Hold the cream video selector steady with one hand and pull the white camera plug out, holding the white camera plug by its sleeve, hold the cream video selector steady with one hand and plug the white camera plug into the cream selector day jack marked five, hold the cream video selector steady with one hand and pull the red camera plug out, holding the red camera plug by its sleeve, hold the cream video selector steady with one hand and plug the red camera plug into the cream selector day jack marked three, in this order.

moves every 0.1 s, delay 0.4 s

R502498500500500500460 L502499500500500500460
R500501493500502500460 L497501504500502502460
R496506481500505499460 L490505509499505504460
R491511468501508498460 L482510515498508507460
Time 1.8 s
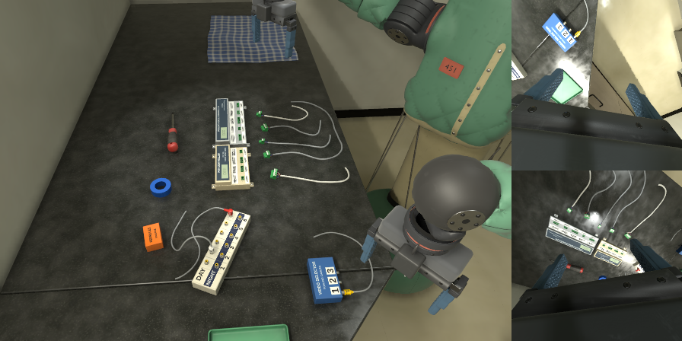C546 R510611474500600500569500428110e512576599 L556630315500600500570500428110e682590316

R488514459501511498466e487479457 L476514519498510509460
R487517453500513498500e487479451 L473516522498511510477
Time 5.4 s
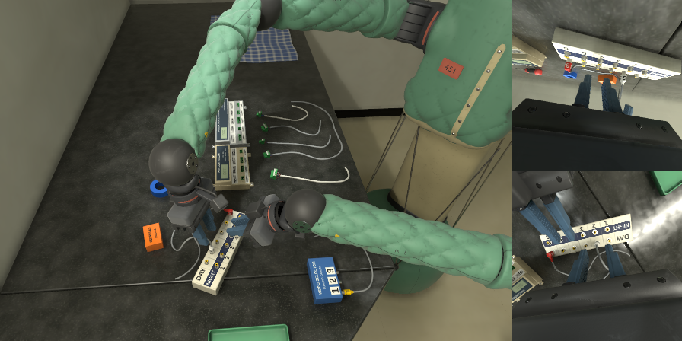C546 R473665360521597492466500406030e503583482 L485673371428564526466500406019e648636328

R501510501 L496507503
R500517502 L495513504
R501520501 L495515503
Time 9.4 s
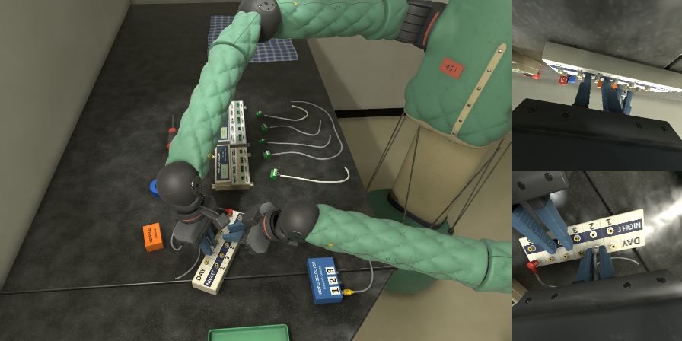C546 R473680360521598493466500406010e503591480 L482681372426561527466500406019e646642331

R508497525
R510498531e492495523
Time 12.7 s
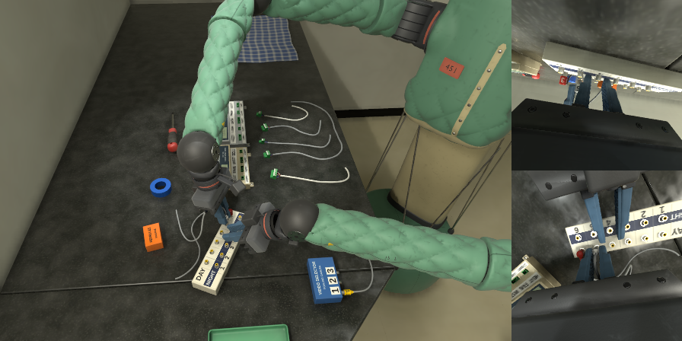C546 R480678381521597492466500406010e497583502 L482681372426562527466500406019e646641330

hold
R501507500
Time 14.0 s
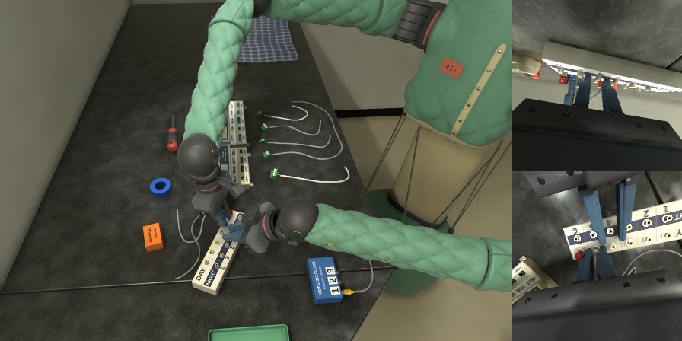C546 R480680380522597492466500406020e497584501 L482681372426562527466500406019e646641330

R501482500
R501472500
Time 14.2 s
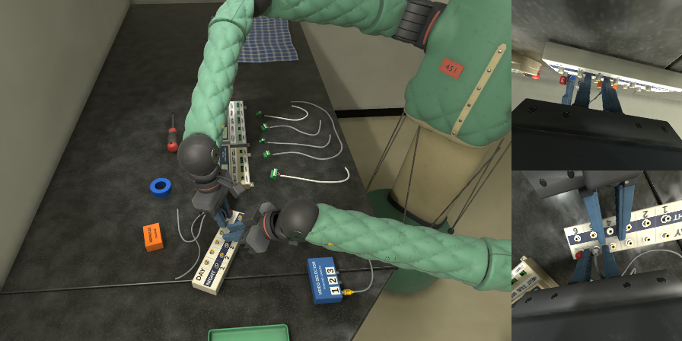C546 R480680380521597492466500406019e497584501 L482681372426562527466500406019e646641330

R502468501
R502467503e503489499
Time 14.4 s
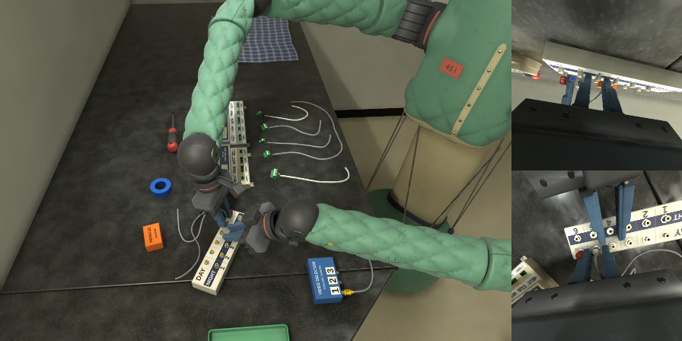C546 R480679380521597492466500406019e497584501 L482681372426562527466500406019e646641330

R503471507e503488502
R505485514
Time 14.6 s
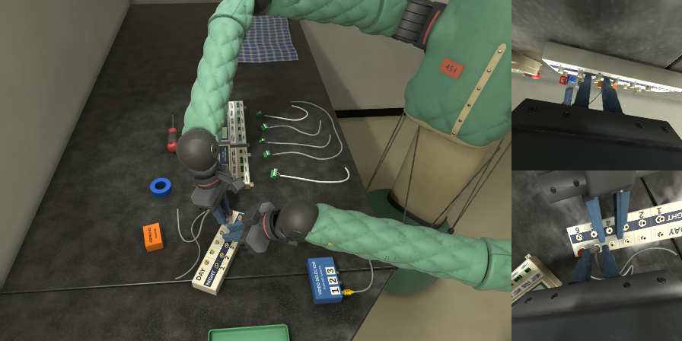C546 R480675380521597492466500406019e497582502 L482681372426562527466500406019e646641330

R507503520
R505521515
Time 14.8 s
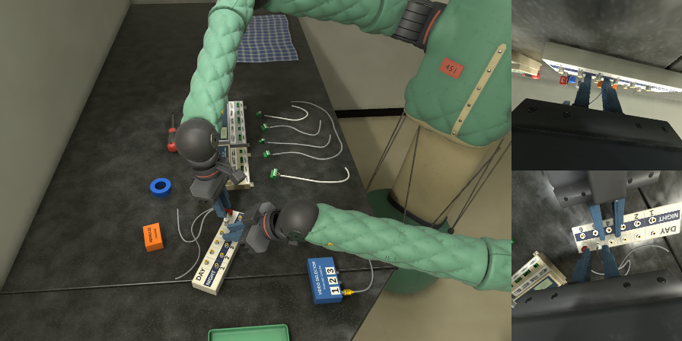C546 R480668381521597492466500406019e497579504 L482681372426562527466500406019e646641330

R502529505
R501532500
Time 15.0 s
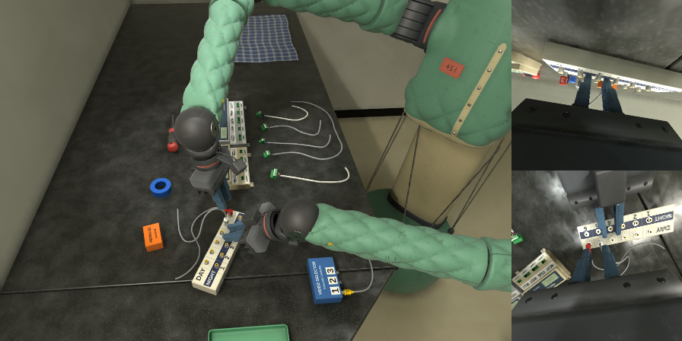C546 R481662383521597492466500406019e498576505 L482681372426562527466500406019e646641331

R501527499e498516488 L502517500
R501522501
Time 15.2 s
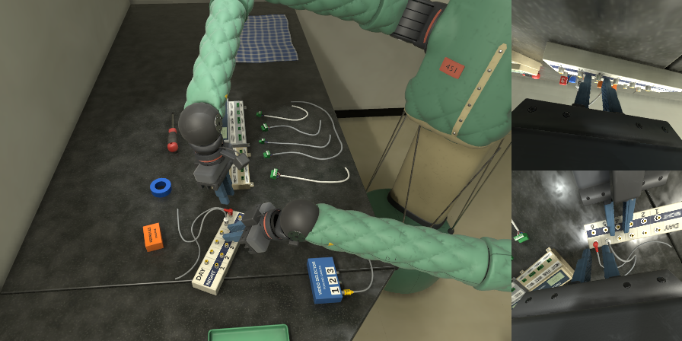C546 R482665387521597492466500406019e497575510 L482681372426562527466500406019e646641331

R501514501
R501508500
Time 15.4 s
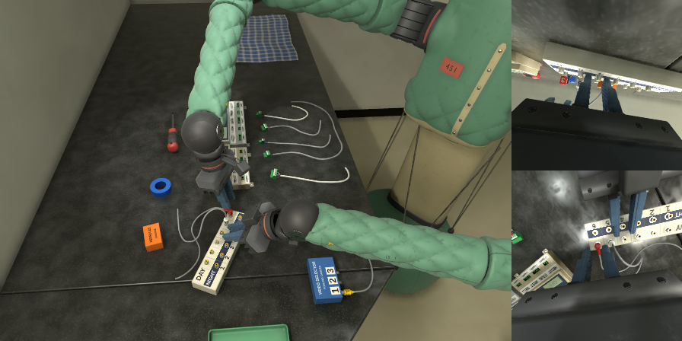C546 R482672387521597492466500406019e496578510 L482681372426562527466500406019e646641331

L501517501
hold
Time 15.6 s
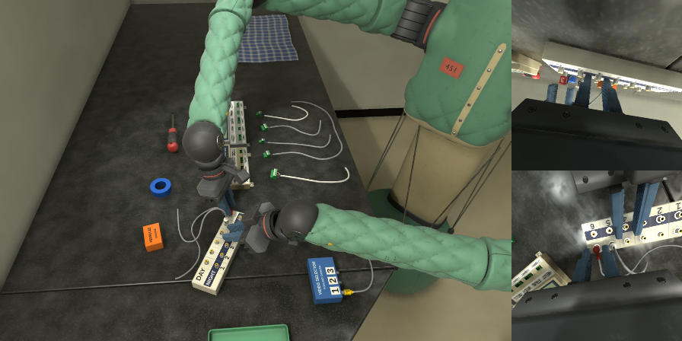C546 R482677387522597493466500406019e496581509 L482681372426562527466500406019e646641331

hold
R501499500500500500480
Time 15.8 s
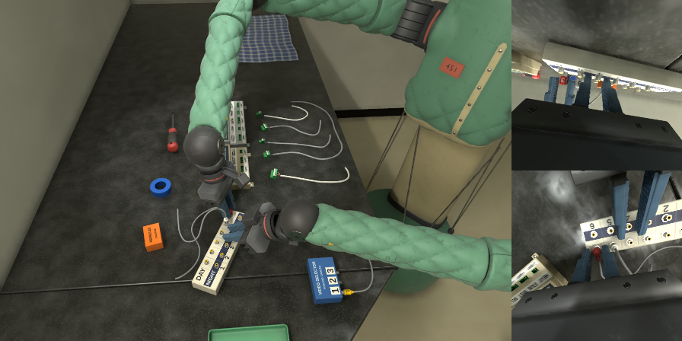C546 R482680388521597492466500406019e495582509 L482681372426562527466500406019e646641330

hold
hold
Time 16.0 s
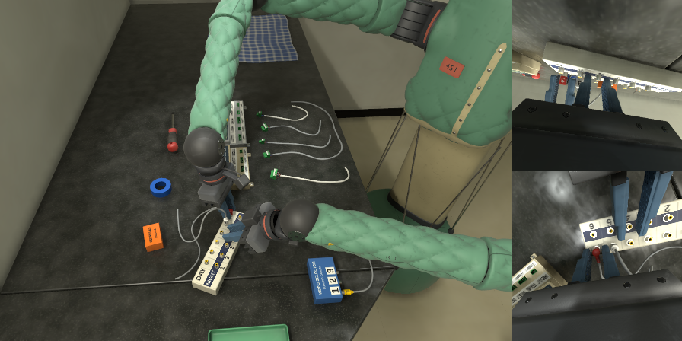C546 R482681387521597492466500406019e495583508 L482681372426562527466500406019e646641331

hold
hold
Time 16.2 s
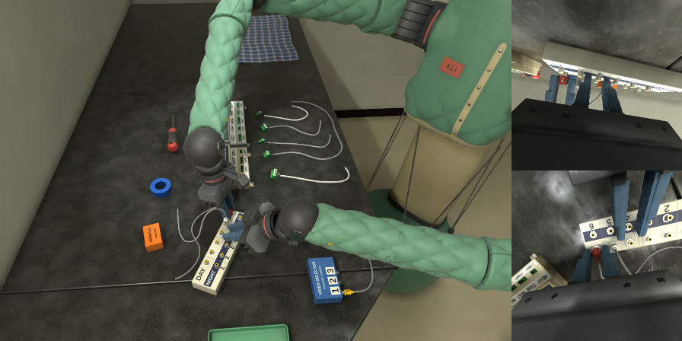C546 R482681387521597492466500406019e495583508 L482681372426562527466500406019e646641331

hold
R501496500
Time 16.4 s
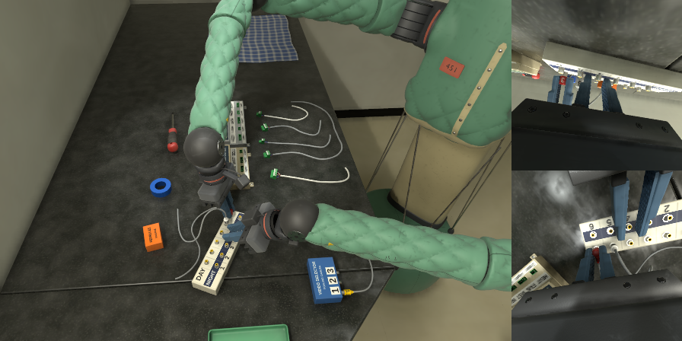C546 R482681387522597492466500406010e495583508 L482681372426562527466500406019e646641331

R501494500
R501490500
R501487500
R501483500 L503517501
R501480500
R501481500
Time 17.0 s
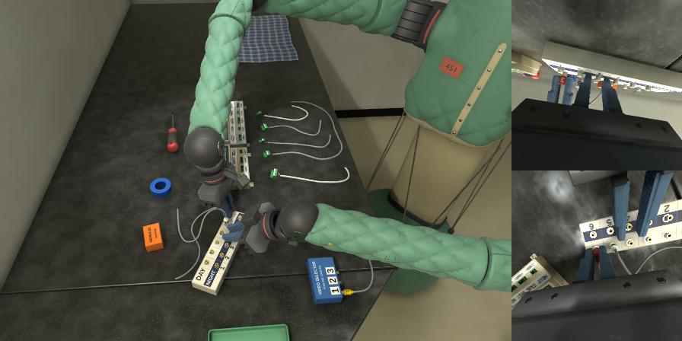C546 R482681387521597493466500406010e495583508 L481681372426562527466500406019e646641331

R500480500e503495494
R499474497
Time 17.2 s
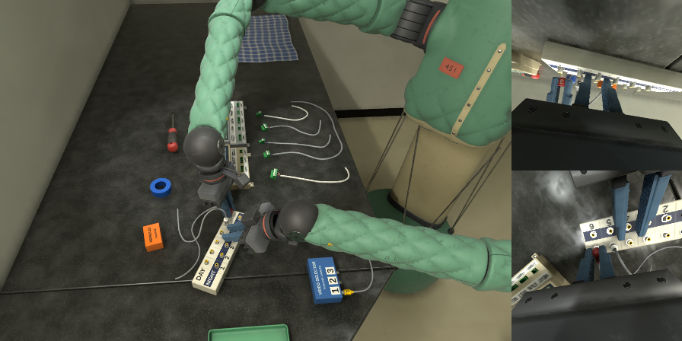C546 R482679387521597493466500406010e495582509 L481681372426562527466500406019e646641330

R499470492
R495476482
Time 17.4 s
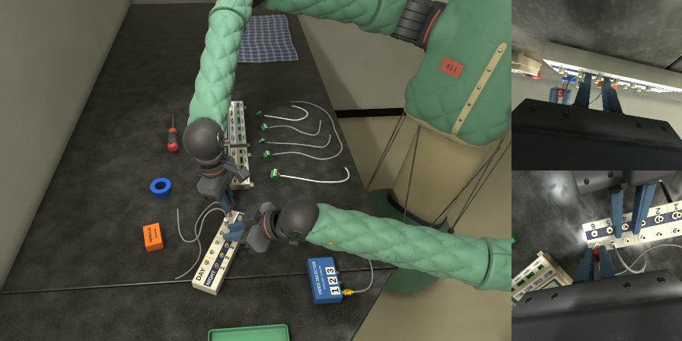C546 R483674387521597492466500406010e496580510 L482681372426562527466500406019e646641330

R492486473
R490496467
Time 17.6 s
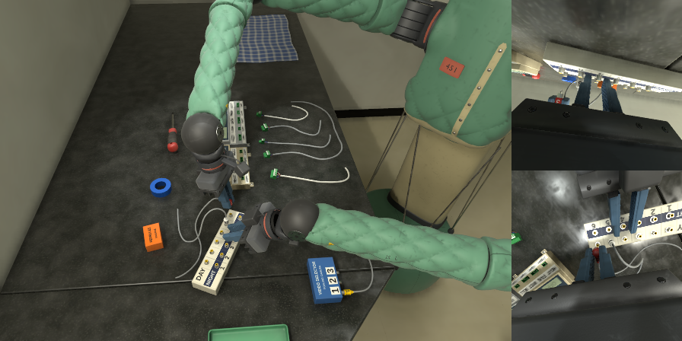C546 R482670387521597492466500406010e496578510 L482681372426562527466500406019e646641330

R489500466e509513456
R491509470
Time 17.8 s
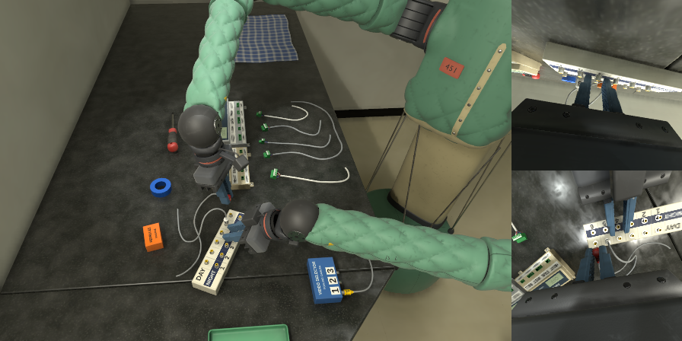C546 R482663385521597492466500406010e497576510 L482681372426562527466500406019e646641330

R493516476
R497524487
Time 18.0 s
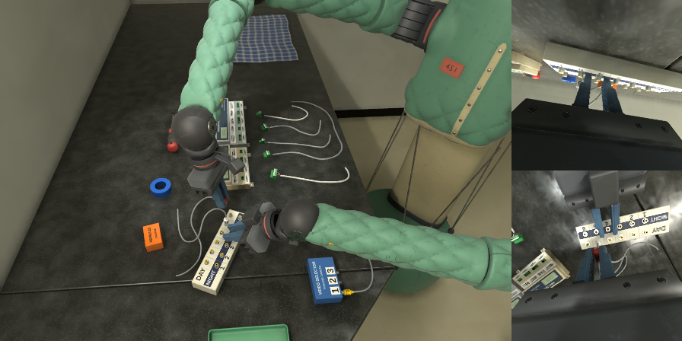C546 R479662379522597493466500406010e498576504 L482681372426562527466500406019e646642330

R499526496
R500523501 L501517502
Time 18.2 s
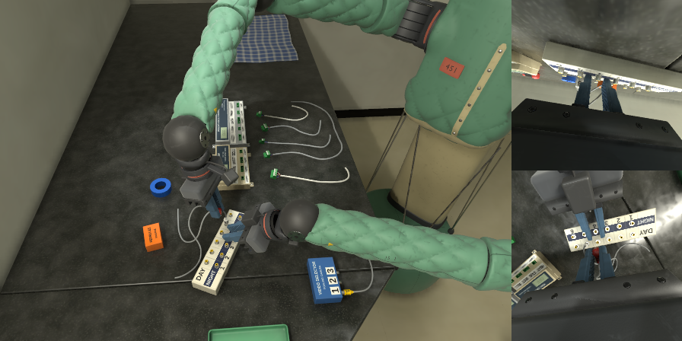C546 R477662372522597493466501406010e500578496 L482681372426562527466500406019e646641331

R500518501
R501508500
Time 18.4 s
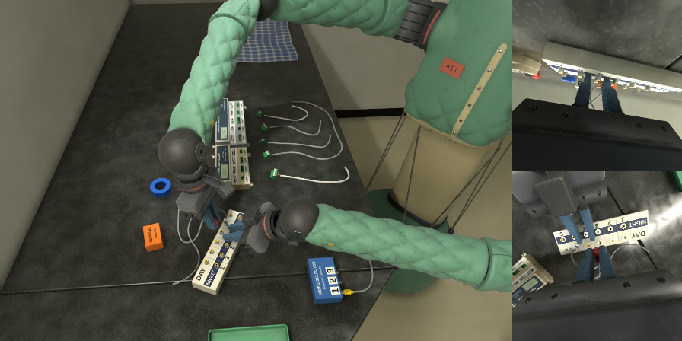C546 R475667367522597493466501406010e501581490 L482681372426561527466500406019e646641331

hold
L502517500
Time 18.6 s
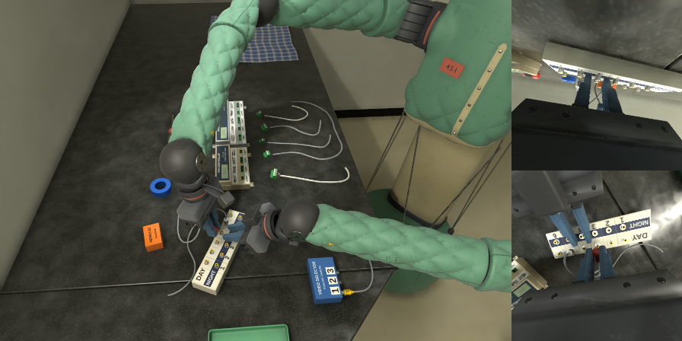C546 R475673367522597493466500406010e501584488 L482681372426562527466500406019e646641330

hold
hold
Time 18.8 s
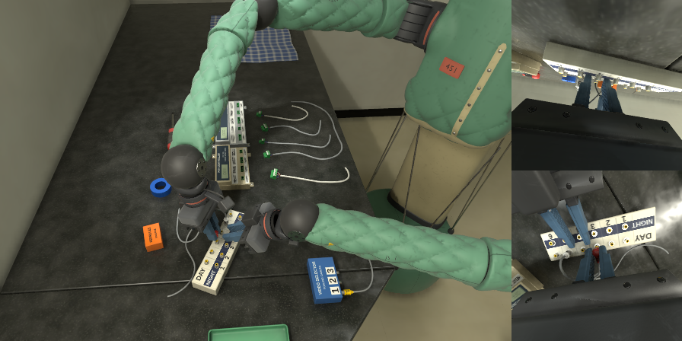C546 R475676367522597492466500406010e500587488 L482681372426562527466500406019e646641330

hold
hold
